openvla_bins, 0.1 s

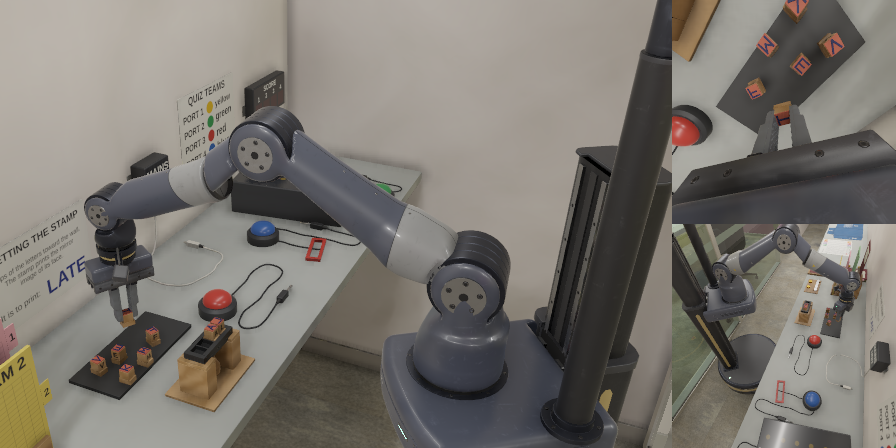R -397 166 1304, -3 88 48, -80 26 -54, 18. Base. Camera 853, 3 -88 -48

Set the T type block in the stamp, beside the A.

133 120 120 129 101 115 0 128 128 128
